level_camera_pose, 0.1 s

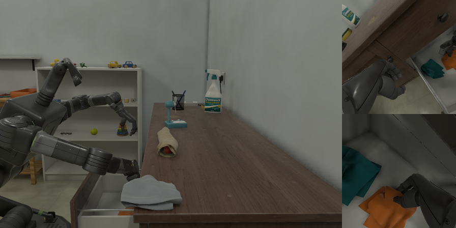R -153 729 1304, -30 95 -1, 95 30 3, 0, tips 15 37 126, 24 50 126, 4 53 126, -12 47 122, -28 49 109. L -250 416 1585, -10 99 -1, -99 -10 -3, 22, tips 15 -28 124, 21 -66 125, 4 -66 125, -12 -66 122, -28 -67 110. Base. Camera 1108, 0 18 98, 100 -1 0
R462682576470595499595530503000t500500500i500500500m500500500r500500500l500500500 L437604646490599499401490497022t500500500i500500500m500500500r500500500l500500500 B500500500

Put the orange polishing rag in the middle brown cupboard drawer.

R464683576475597499597525503000t502525490i496487495m501492496r500499500 Li500499500
